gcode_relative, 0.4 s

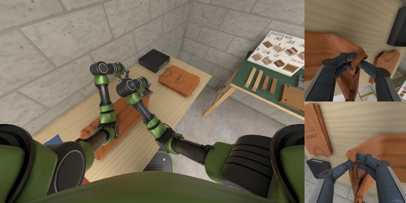R 533 42 202, 31 -18 -93, -74 58 -36, 2, tips 0 -8 142, 12 10 145, -12 11 145. L 654 195 202, 27 -23 -94, 74 -57 35, 0, tips 0 6 142, 12 -7 144, -12 -7 144. Base. Head 0 58. Camera 103 2 761, 53 0 -85, 0 -100 0

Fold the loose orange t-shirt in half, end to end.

T1 G91 G1 X-7.0 Y6.3 Z10.7 A-0.9 B-1.6 C0.2 S0.0
T2 G91 G1 X-7.4 Y5.8 Z9.2 A-0.9 B-1.3 C0.1 S0.0
